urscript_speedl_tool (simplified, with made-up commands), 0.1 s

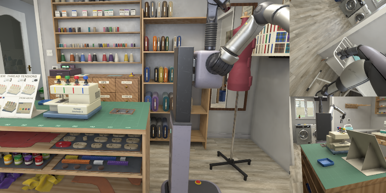R 629 127 626, 0 100 0, 100 0 -6, 81, tips 13 -11 103, 20 89 104, 5 90 105, -8 33 55. Base. Camera 388, 0 21 98, 100 0 0

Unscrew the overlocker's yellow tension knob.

speedl(in_tool([0.000, 0.000, 0.000, 0.00, 0.00, 0.00]), a=5)
rq_move(0)
set_thumb([0.000, 0.000, 0.000])
set_index([0.000, 0.000, 0.000])
set_middle([0.000, 0.000, 0.000])
set_ring([0.000, 0.000, 0.000])
set_base([0.002, 0.338, -0.01])
